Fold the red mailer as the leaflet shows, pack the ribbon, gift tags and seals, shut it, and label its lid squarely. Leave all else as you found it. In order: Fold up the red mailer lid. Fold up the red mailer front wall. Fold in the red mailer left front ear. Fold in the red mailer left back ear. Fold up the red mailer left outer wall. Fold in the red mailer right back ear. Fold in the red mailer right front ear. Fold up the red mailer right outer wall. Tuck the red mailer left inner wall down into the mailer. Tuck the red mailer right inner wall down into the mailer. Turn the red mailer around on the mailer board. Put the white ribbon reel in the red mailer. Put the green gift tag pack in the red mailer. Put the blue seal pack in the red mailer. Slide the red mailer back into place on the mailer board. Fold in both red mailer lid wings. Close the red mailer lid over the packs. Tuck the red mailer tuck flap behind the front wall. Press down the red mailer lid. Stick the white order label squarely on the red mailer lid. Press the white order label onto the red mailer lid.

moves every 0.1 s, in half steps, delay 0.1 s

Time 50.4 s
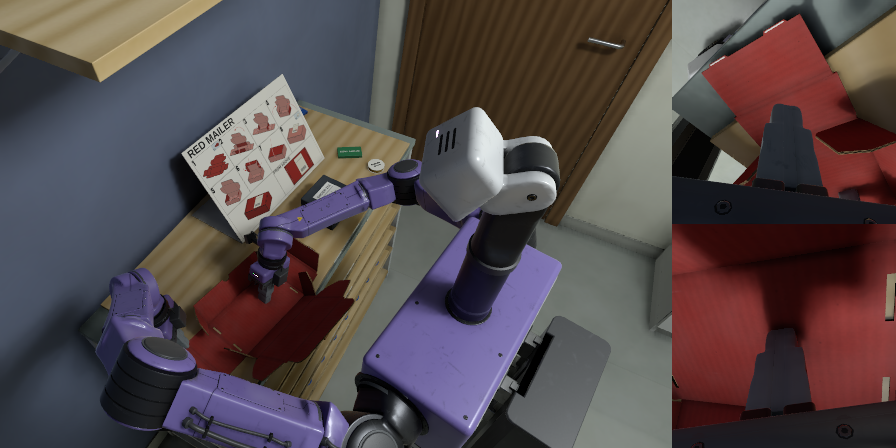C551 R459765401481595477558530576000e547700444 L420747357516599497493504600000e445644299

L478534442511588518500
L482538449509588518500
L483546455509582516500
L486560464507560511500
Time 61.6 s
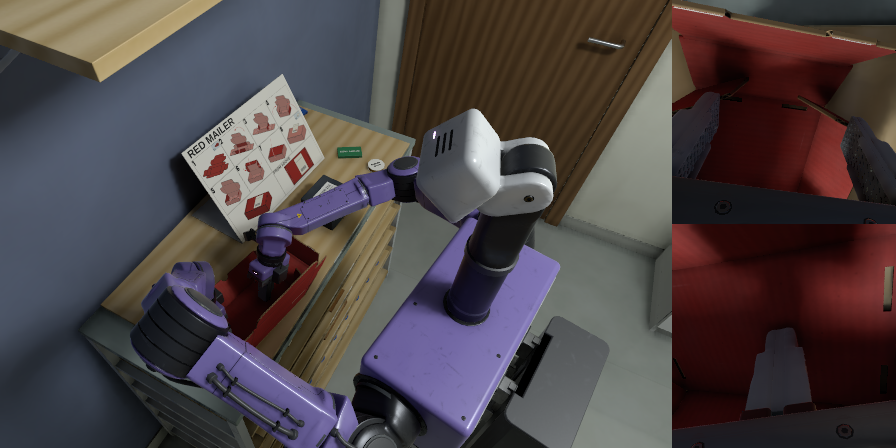C551 R460757402482596478558529576000e547696447 L433750372497600506421494561094e455635314

R536376555496498486500
R547390572495496481500
R559408586494494479500
R572436598493496481500e561462535
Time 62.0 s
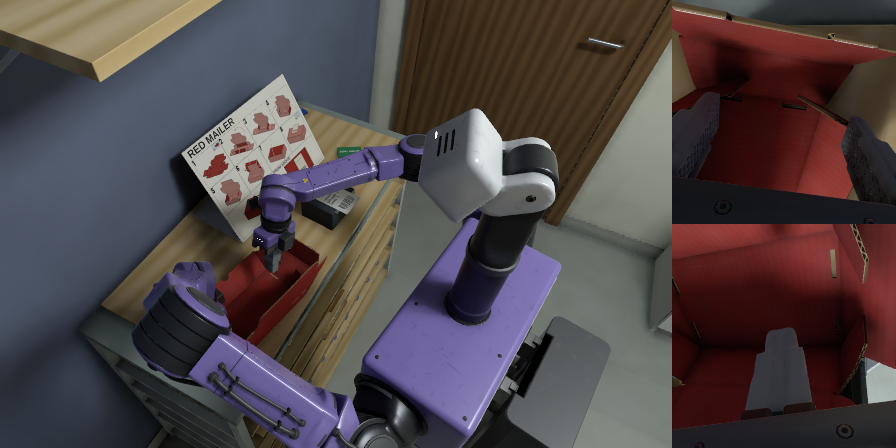C551 R468737412490596475559526576000e553685453 L434750372497600506421494561094e455635314

R581466608494496485500
R584500612493498489500
R577528606493496489500
R553570579491498490500
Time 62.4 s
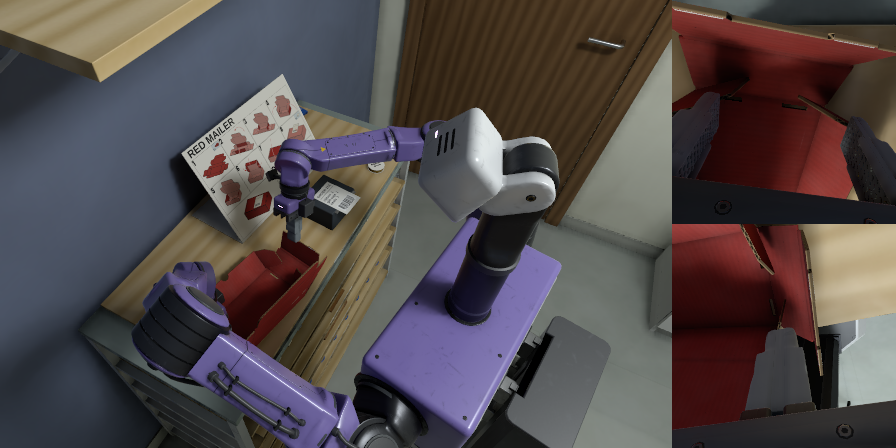C551 R482734430497596471560525576000e566682458 L434750372497600506421494561094e455635315

R520604544492498492500
R490614501489498499500
R470598473489498505500
R471562469
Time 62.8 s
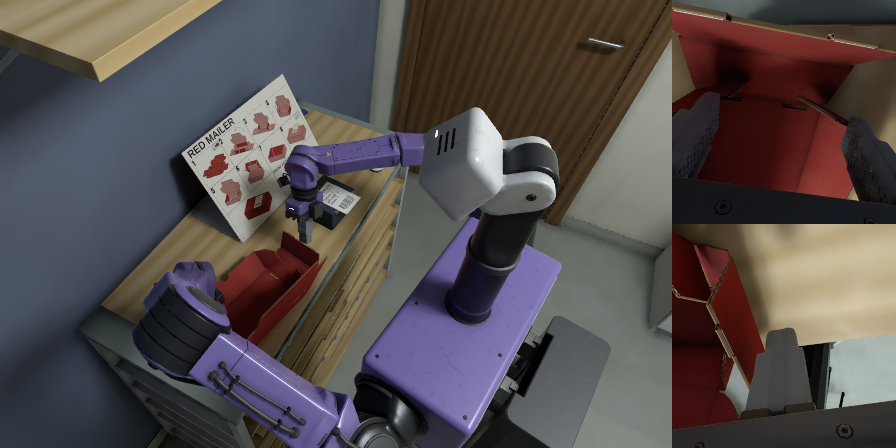C551 R483751433499594466559528576000e567689457 L434750372497600506421494561094e455635315

R483530482495500504500
R493508496
hold
hold
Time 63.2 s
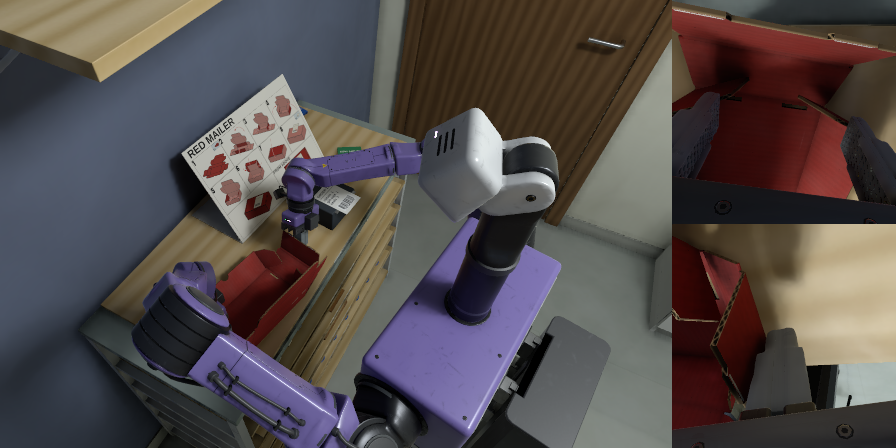C551 R482755430498593463559531575000e565691456 L434750372497600506421493561094e455635315

hold
hold
R499500504
hold
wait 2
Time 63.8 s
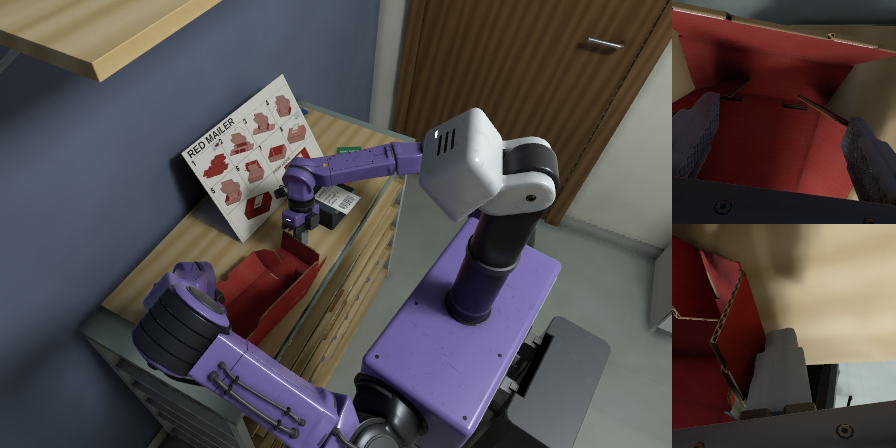C551 R482754431498593463559531575000e565691456 L434750372497600506421493561094e455635315

R492502494 L507518504
R486500485 L512518507502502499483
R480496479498500501500 L518520512504502499500
R480490479497500503500 L520522513508502498471
R480486479493500504500 L520522513511502493500
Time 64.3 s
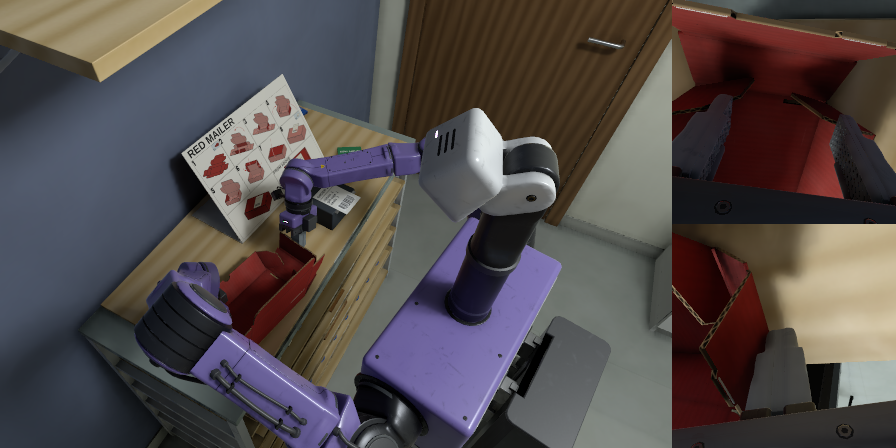C551 R480753428497593463559532575000e563691456 L436750374495599509422491561062e456634315

R480486481493500506500 L516522514516502489487
R484490488493500504500 L516524512515502488500
L515524510513502488490
L515526508508502485500
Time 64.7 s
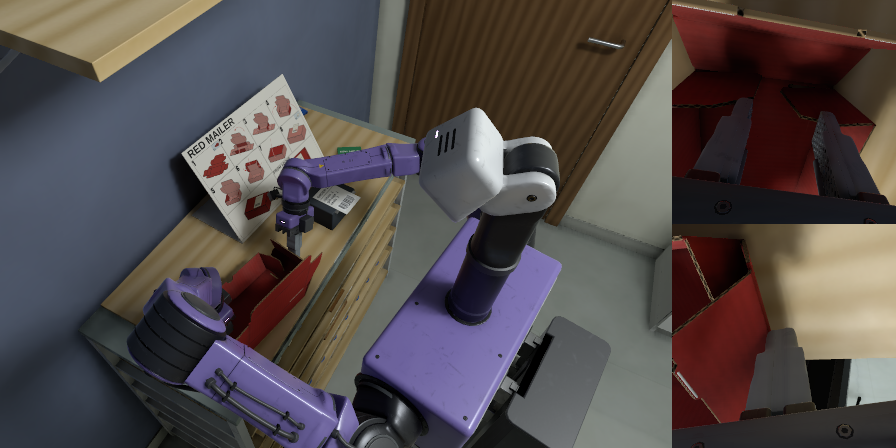C551 R477751425495591460558536574000e563691456 L438751375499599517422489561038e454635312

L515524508506502484491
L514528506499502480500
R496502501 L512524507494500479487
L509524504491500482500
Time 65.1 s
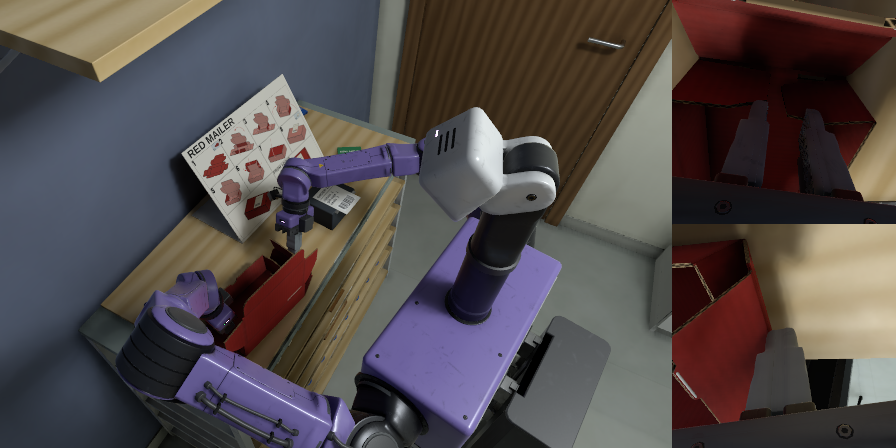C551 R477751425494591459558536573000e563691455 L440753377507598519422493562014e451638309

L505516503495500489505
L504518499
L501518498
hold
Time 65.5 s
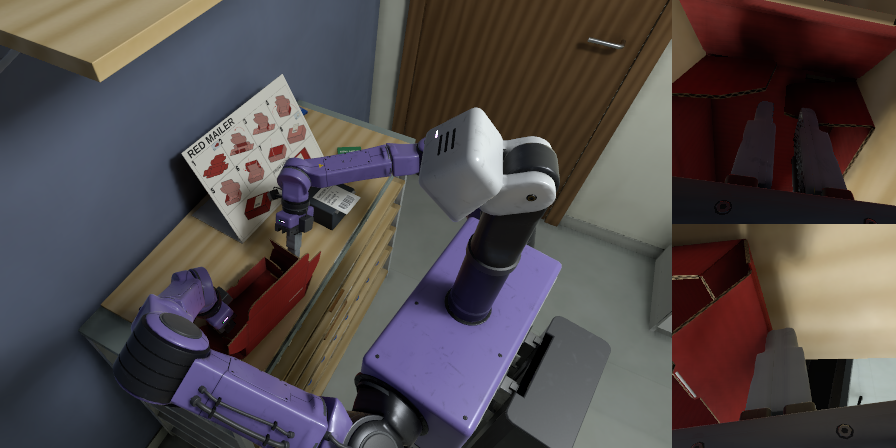C551 R477751425494591459558536573000e563691455 L441753377512598517421498562019e449642309

hold
hold
hold
hold
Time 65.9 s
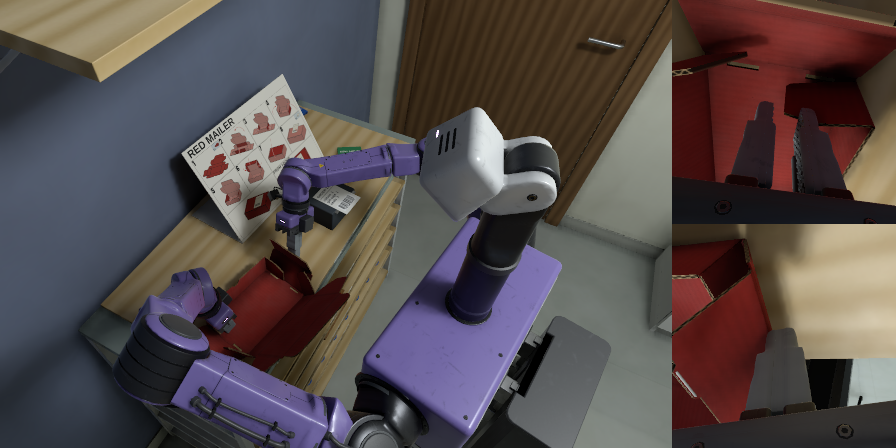C551 R477751425494591459558536573000e563691455 L441753377512598518422498562018e448642309

hold
R496502499
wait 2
R494504500
R499504504502500499500
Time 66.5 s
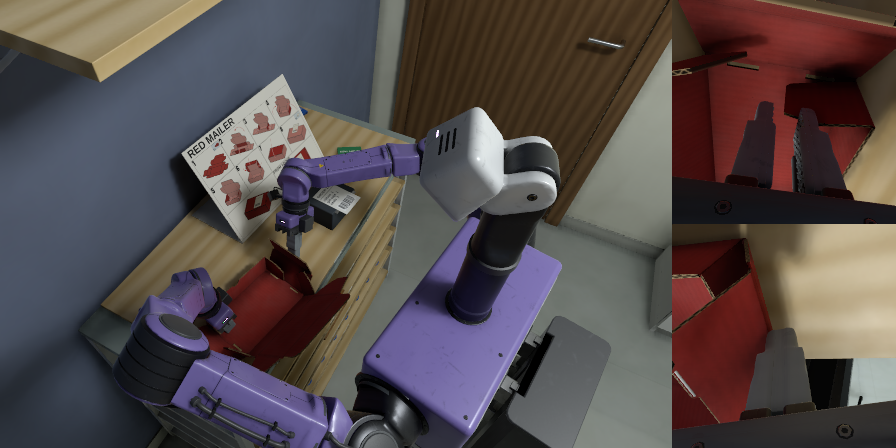C551 R477751425494591459558536573000e563691455 L441753377512598518422498562018e448642308

R507508517505500496500
R518508528509500495500
R525498539517504495500
R528470536521504501500
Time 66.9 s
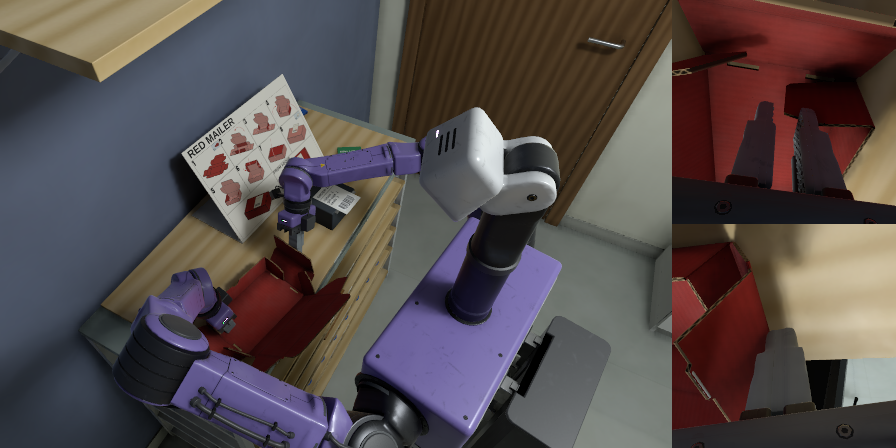C551 R479751428496593463558533575000e564691456 L441753377512598518422498562018e448642308

R520424521518506505500e538466517
R503394497513504509500
R471396460507504511500
R443428427505504511500
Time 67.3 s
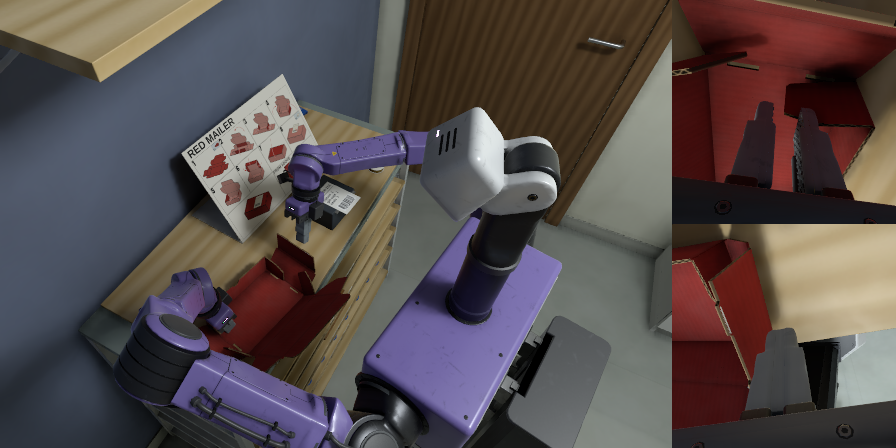C551 R482736429490596473559527576000e569684459 L441753377512598518422498562018e448642308

R419474400505504511500
R410516392505504511500
R413554395505502509500
R423584407502502508500
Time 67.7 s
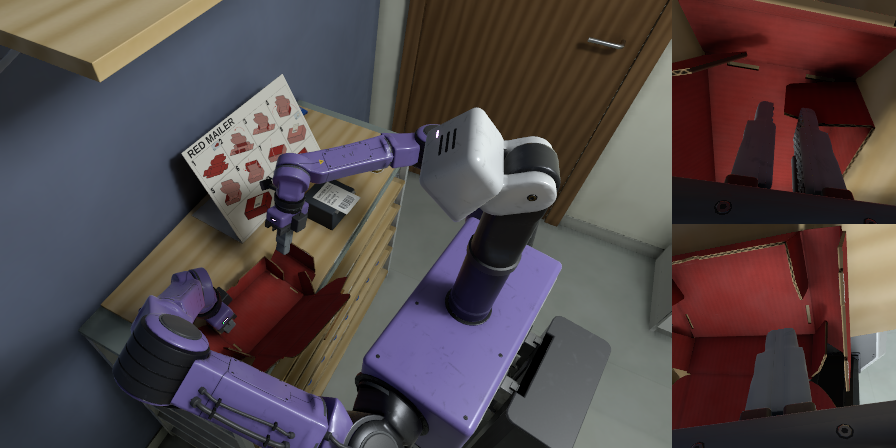C551 R470734414484596476559528575000e559683456 L441753377512598518422498562018e448642308

R439612428e439566452
R457628449
R474630472
R486612487
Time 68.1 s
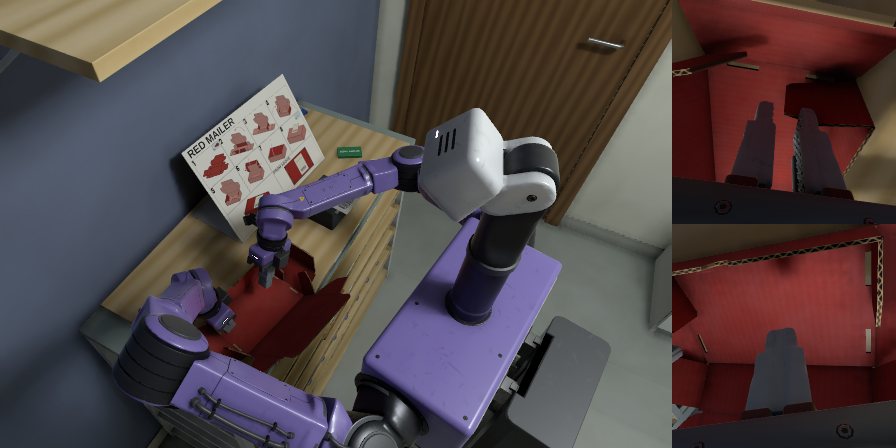C551 R461752402482596477559529575000e548693448 L441753377512598518422498562018e448642308

R493582498
R498554501
R499540502
R499534502 L497514497
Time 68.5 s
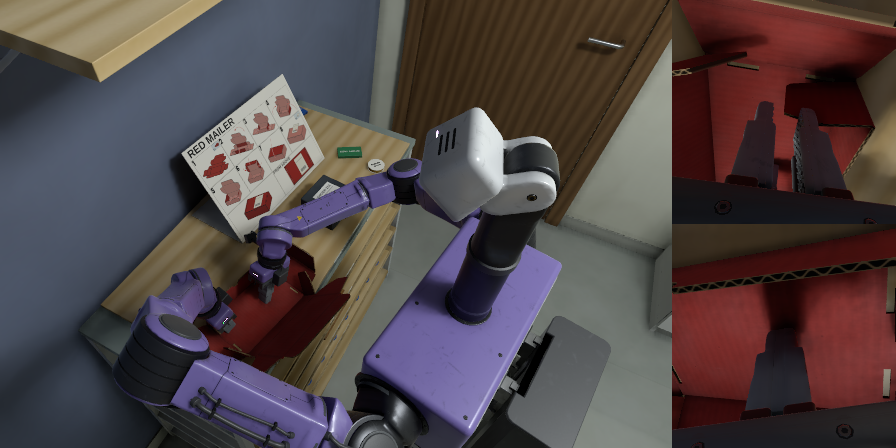C551 R460765400481595477559530575000e546700444 L441753377512598518422498562018e448642308

L497506497
L494496493494500500500
L492482492490500503500e517476510
L491468488491500505503
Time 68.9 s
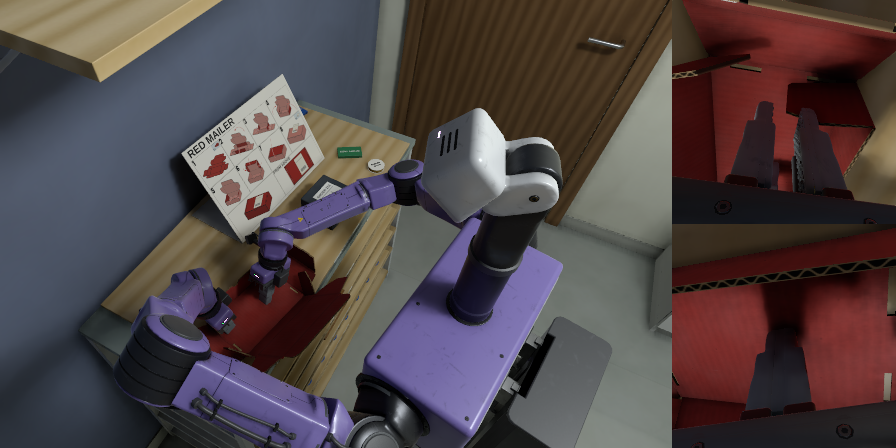C551 R460765400481595477559530575000e547701444 L440752376511598515422499562019e449641309

L489456484500500506500
L489456476506498509540
L489464466511500511540
L492476463509500512540
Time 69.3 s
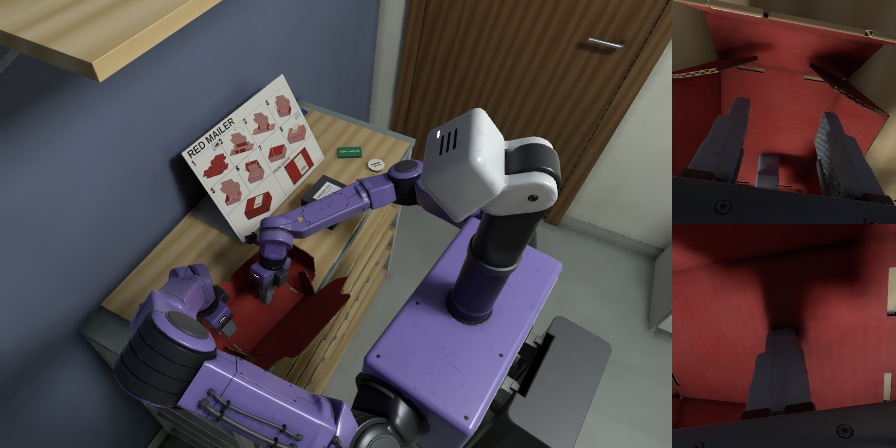C551 R460765400481595477559530575000e547701444 L440745373506598516421495562061e452635306

L499488467509500510532
L502498477506500509500
L501502487
hold
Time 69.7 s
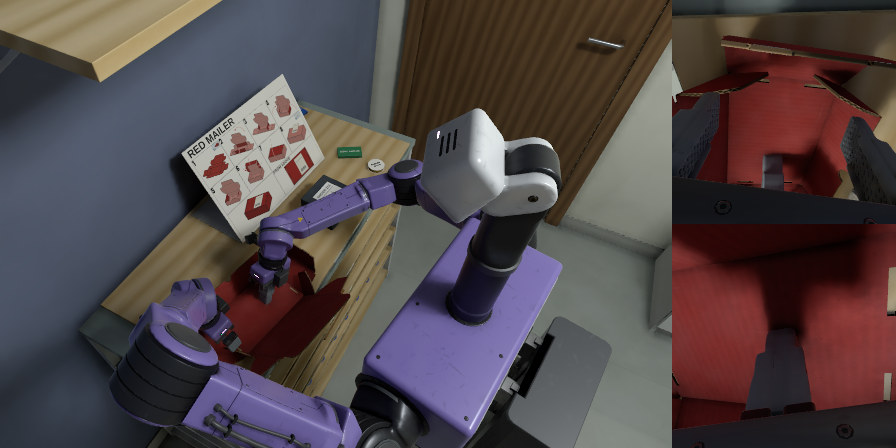C551 R460765400481595477559530575000e547701444 L440742367500597522422486561094e455628299

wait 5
L495504504
hold
hold
hold
L494520502502500491500
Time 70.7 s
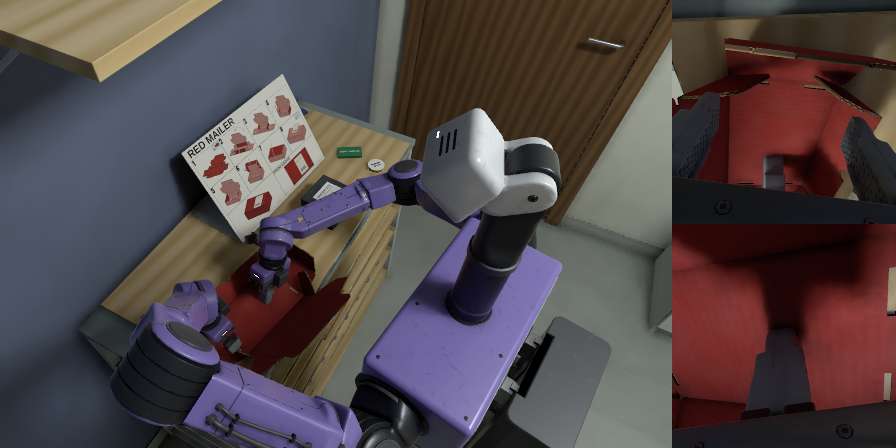C551 R460765400481595477559530575000e547701444 L440742367500598522422486561094e455628299

L492536500502500483500
L491540498
L492532500
L494520502
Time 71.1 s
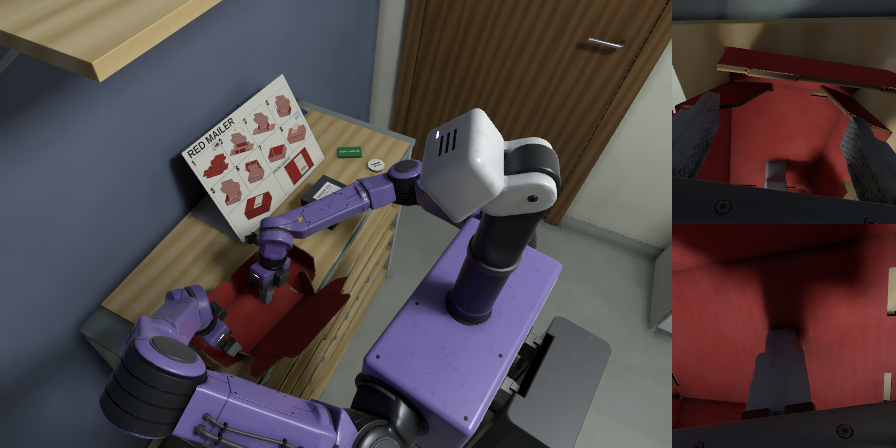C551 R460765400481595477559530575000e547700444 L439748366507597523421491561094e450635297

L495514504502500501500
L491512506
L487512512503500503500
L482512517503500503500
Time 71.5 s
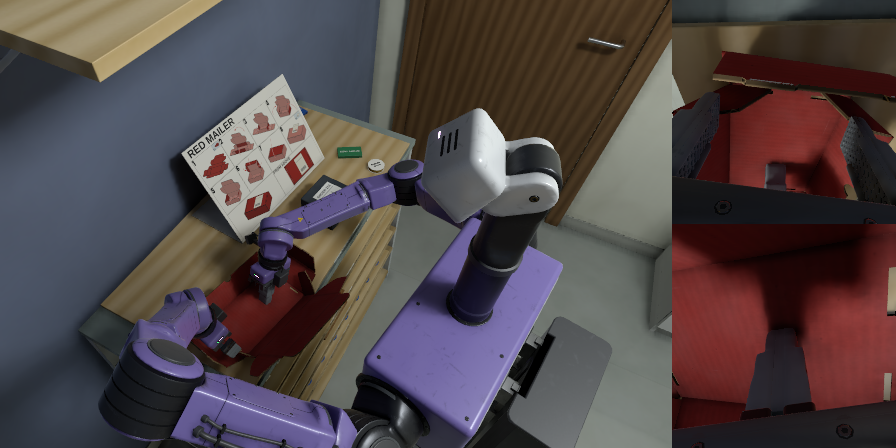C551 R460765400481595477559530575000e547701444 L439748366507597524422490561094e450635297

L481510520504500505500
L481512522506500507500
L481512520
L485518514498500499500
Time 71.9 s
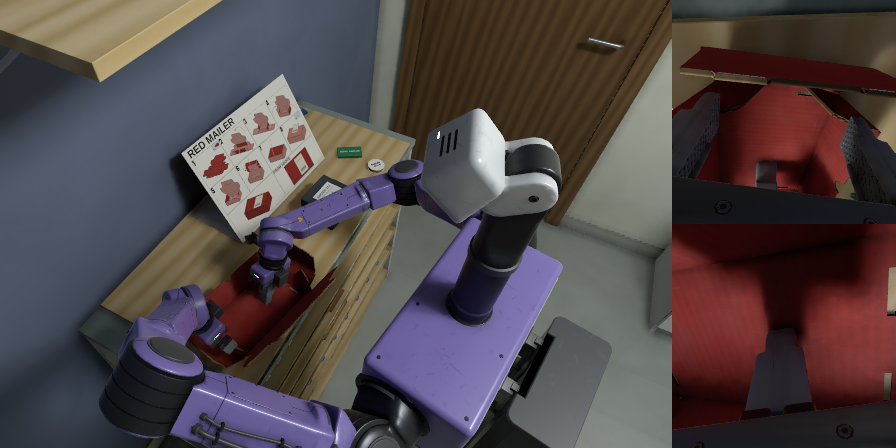C551 R460765400481595477559530575000e547701444 L436748369505597526422487561093e449636298

L490524509491498488500
L493526506488498485500
L495526505490498486500
hold
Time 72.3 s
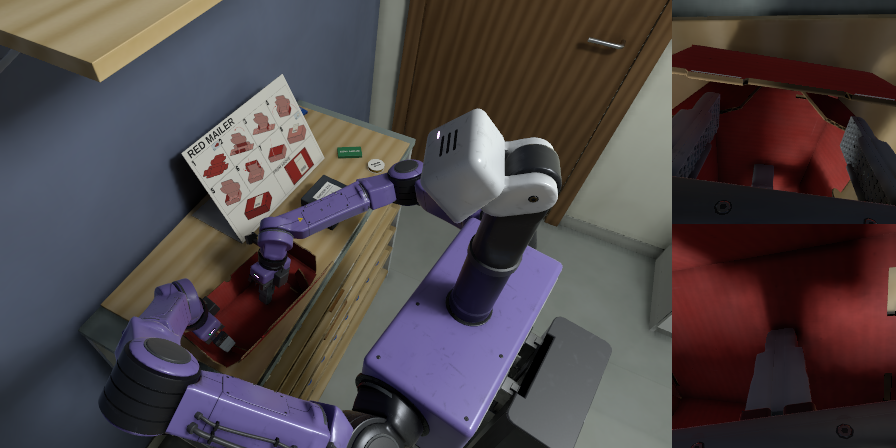C551 R460765400481595477559530575000e547701444 L435750370512597519421498562093e447641300

hold
hold
hold
R497506503
R499480502
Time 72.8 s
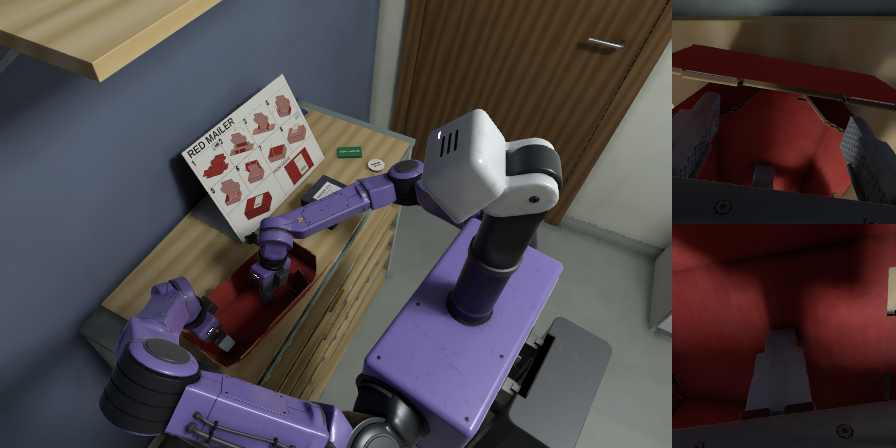C551 R460765400481595477559530575000e547700444 L435750370513597519421499562093e447641300

R503436510
R510394520499500498500
R523374539498498492500
R536376555498496486500
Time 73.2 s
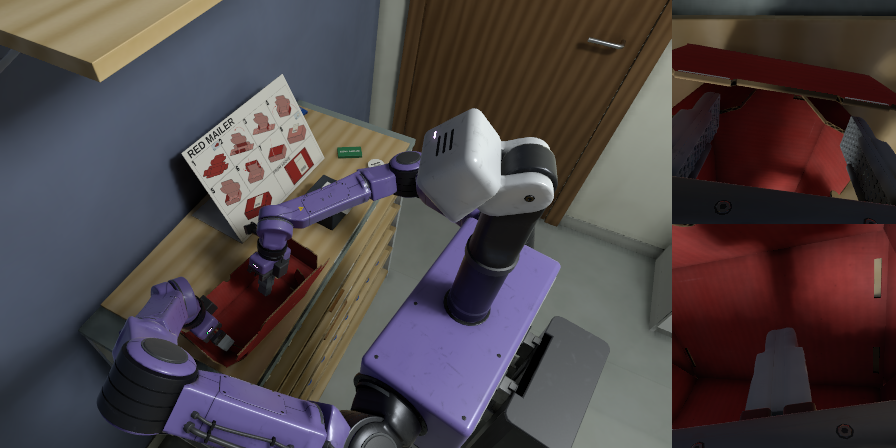C551 R461754402482596477559529575000e547696447 L435750370512597520421498561093e447641300

R549390572495496481500
R558406584495494481500
R572438598493496483500
R581466608494496485500e580476536
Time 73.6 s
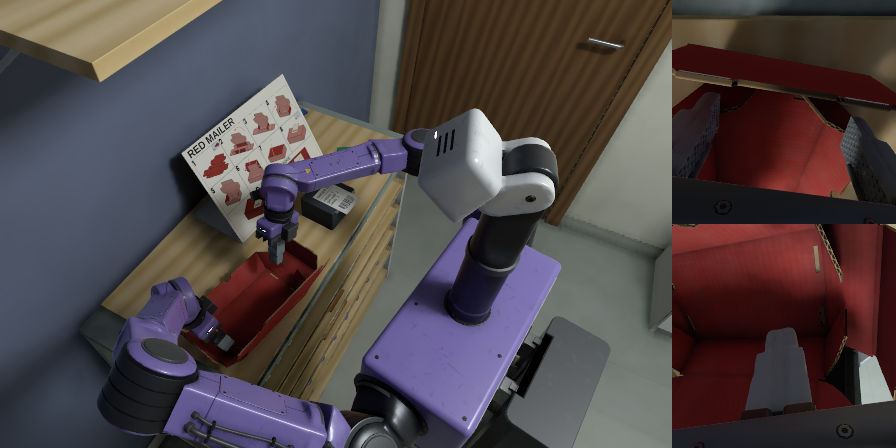C551 R469735414491596475560525576000e553684453 L435750370512597520421498561093e447641300

R584500612492496488500
R577528606493496489500
R553570579491496490500
R522604544492498492500
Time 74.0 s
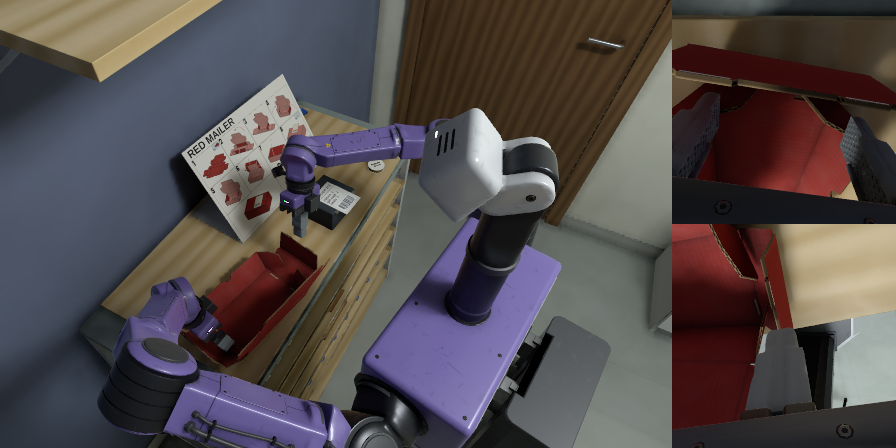C551 R483735432498596471560525576000e566681458 L435750370512597520421498561093e447641300

R490614501489498497500
R469598471489500505500
R464562460491500506500 L505518503498502499500
R470528465495500505500 L505520505498502499490
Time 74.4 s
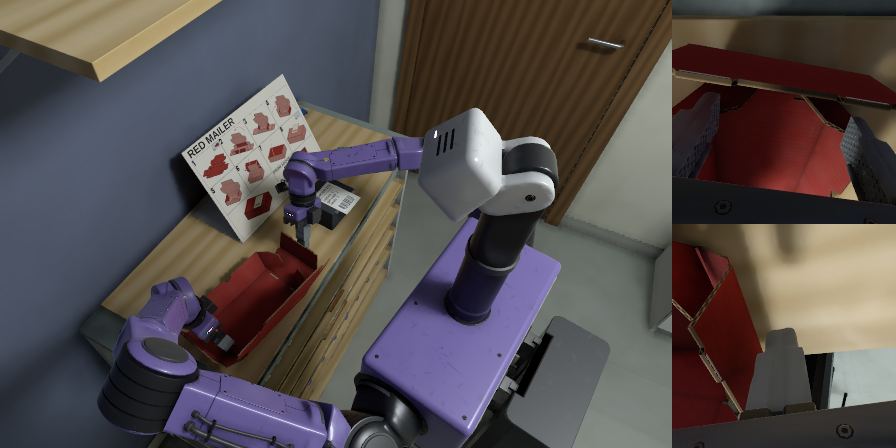C551 R482754431498593464559530575000e565690457 L435750370512597520421498561093e447641300

R477502475497500503500 L508520508
R480490481497500503500 L509520510498500499483
R480488479493500504500 L509520512
R480486481493500504500 L507522511497500497492
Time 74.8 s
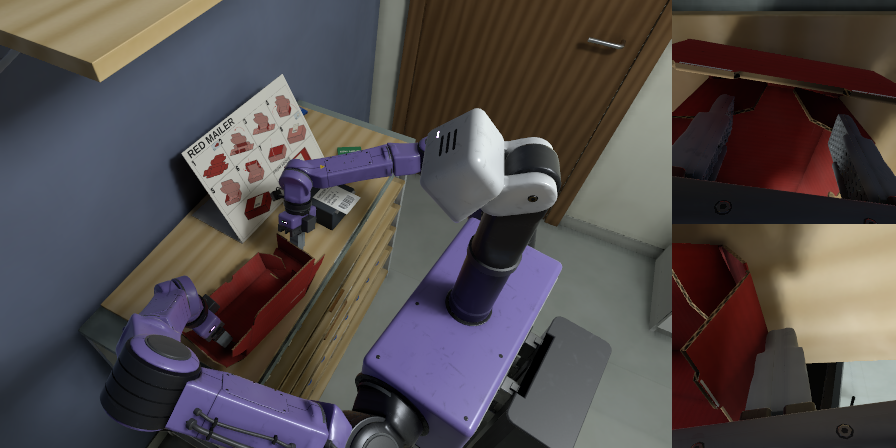C551 R479752427496593462558533574000e563691456 L436750371512597520421497561074e447641301

R484490486493500504500 L507522511497502497500
L506522509497502497493
hold
hold
